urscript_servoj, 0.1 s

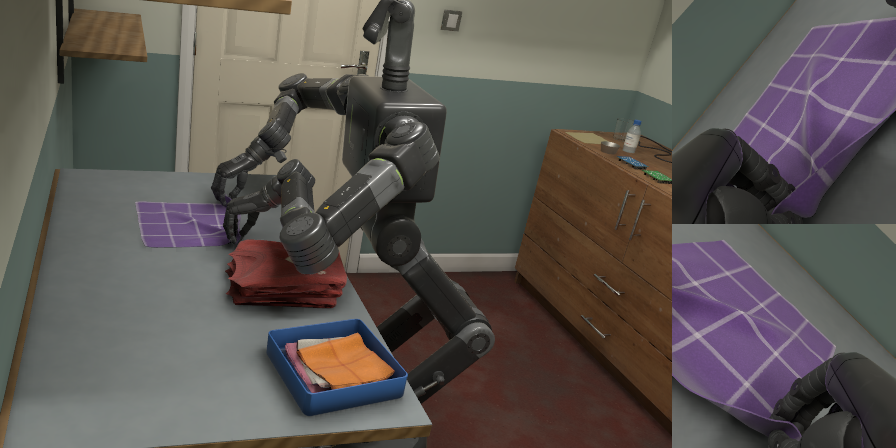R joints 57 70 -86 140 16 -61 73, 366 -202 22, 14 3 -99, 96 24 14, 0, tips 16 45 121, 22 57 125, 4 55 123, -13 52 122, -27 54 109. L joints 60 32 -89 132 14 -88 75, 363 25 22, 15 0 -99, -92 35 -14, 0, tips 15 -41 125, 22 -51 126, 4 -49 127, -13 -47 122, -28 -49 110. Torso joints 277. Base. Camera 593 1613 784, -26 -88 -40, -96 23 13
servoj([1.0006, 1.2204, -1.4953, 2.4358, 0.2847, -1.0628, 1.2726]) # right
rq_move(255) # right
set_thumb([0.016, 0.045, 0.121]) # right
set_index([0.022, 0.057, 0.125]) # right
set_middle([0.004, 0.055, 0.123]) # right
set_ring([-0.013, 0.052, 0.122]) # right
set_little([-0.027, 0.054, 0.109]) # right
servoj([1.0478, 0.5512, -1.5503, 2.3023, 0.2387, -1.5359, 1.3032]) # left
rq_move(255) # left
set_thumb([0.015, -0.041, 0.125]) # left
set_index([0.022, -0.051, 0.126]) # left
set_middle([0.004, -0.049, 0.127]) # left
set_ring([-0.013, -0.047, 0.122]) # left
set_little([-0.028, -0.049, 0.110]) # left
set_torso([0.277])
set_base([0.000, 0.000, 0.0000])

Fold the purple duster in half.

servoj([0.9998, 1.2168, -1.4953, 2.4314, 0.2840, -1.0619, 1.2725]) # right
set_thumb([0.017, 0.055, 0.117]) # right
set_index([0.020, 0.047, 0.122]) # right
set_middle([0.004, 0.053, 0.123]) # right
servoj([1.0485, 0.5512, -1.5490, 2.2951, 0.2403, -1.5291, 1.3003]) # left
set_thumb([0.018, -0.064, 0.115]) # left
set_index([0.020, -0.038, 0.120]) # left
set_middle([0.005, -0.041, 0.123]) # left
set_little([-0.027, -0.049, 0.110]) # left
set_base([0.000, 0.000, 0.0002])
